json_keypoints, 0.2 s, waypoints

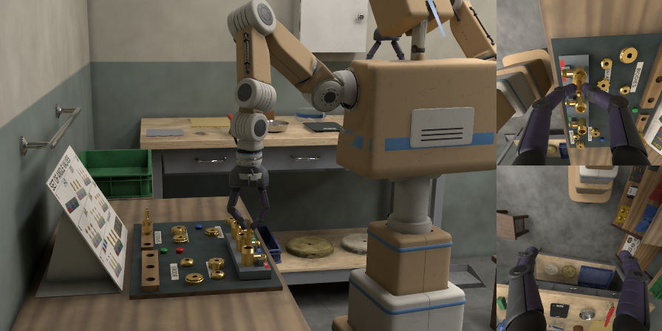R 393 -114 452, 0 0 -100, 0 100 0, 126, tips 0 -74 146, 0 74 147. L -163 548 139, 0 0 -100, 15 99 0, 4, tips 0 10 146, 0 -11 146. Base. Camera -1484 967 609, 93 -29 -23, -30 -95 1
{"right": {"points": [393.0, -113.4, 572.2, 392.7, -186.8, 452.4, 392.8, -40.7, 452.0], "thumb": [0.0, -74.4, 146.1], "index": [0.0, 73.6, 146.7]}, "left": {"points": [-163.1, 548.0, 258.8, -161.1, 560.1, 138.8, -164.8, 535.9, 138.8], "thumb": [0.0, 10.2, 145.6], "index": [0.0, -10.8, 146.1]}, "base": [0.0, 0.0, 0.000]}

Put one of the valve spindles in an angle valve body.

{"right": {"points": [392.7, -113.6, 572.3, 392.6, -187.0, 452.4, 392.6, -40.9, 452.1]}, "left": {"points": [-162.7, 548.0, 254.8, -161.4, 557.9, 134.8, -164.5, 538.1, 134.8], "thumb": [0.0, 0.5, 141.4], "index": [0.0, 3.8, 139.6]}, "base": [0.4, 0.0, 0.000]}
